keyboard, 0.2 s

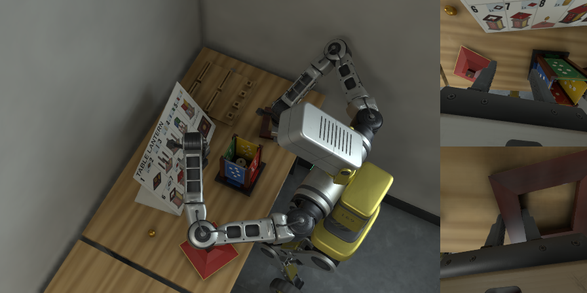R 214 1852 1002, 0 100 0, 21 0 98, 30. L -100 1618 742, 0 100 0, 59 0 81, 60. Base. Camera 1856, -1 89 46, 100 1 0

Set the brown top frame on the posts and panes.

R> x30
